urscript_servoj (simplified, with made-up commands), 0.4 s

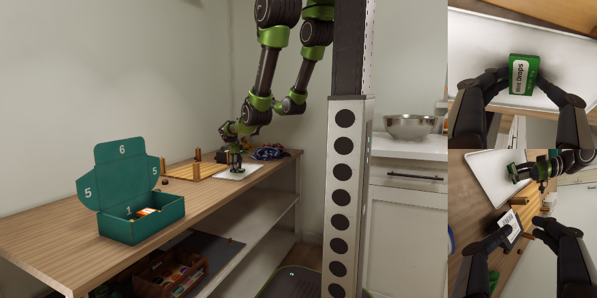R joints 37 24 76 16 -108 -110, 533 -396 194, 18 82 -54, 14 52 84, 32, tips 0 -25 146, 12 24 147, -12 24 146. L joints -36 19 61 36 -58 125, 470 -139 22, -10 -2 -99, 18 -98 0, 40, tips 0 29 145, 12 -28 146, -12 -29 146. Torso joints 701. Base. Camera -311 1115 407, 56 -81 -18, -82 -56 -3
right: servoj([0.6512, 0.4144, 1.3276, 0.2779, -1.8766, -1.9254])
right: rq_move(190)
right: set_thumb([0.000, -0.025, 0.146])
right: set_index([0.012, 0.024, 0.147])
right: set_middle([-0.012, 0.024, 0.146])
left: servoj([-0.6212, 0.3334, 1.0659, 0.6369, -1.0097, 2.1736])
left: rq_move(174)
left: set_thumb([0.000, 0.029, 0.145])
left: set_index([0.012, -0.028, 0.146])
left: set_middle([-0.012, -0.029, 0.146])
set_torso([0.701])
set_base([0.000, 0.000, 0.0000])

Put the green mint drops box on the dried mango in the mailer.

right: servoj([0.6514, 0.4135, 1.3292, 0.2780, -1.8772, -1.9254])
right: set_index([0.012, 0.024, 0.146])
right: set_middle([-0.012, 0.024, 0.147])
left: servoj([-0.6219, 0.2966, 1.2816, 0.5831, -1.1555, 2.2894])
left: rq_move(206)
left: set_thumb([0.000, 0.020, 0.143])
left: set_index([0.012, -0.020, 0.145])
left: set_middle([-0.012, -0.022, 0.145])
set_base([0.000, 0.000, -0.0001])
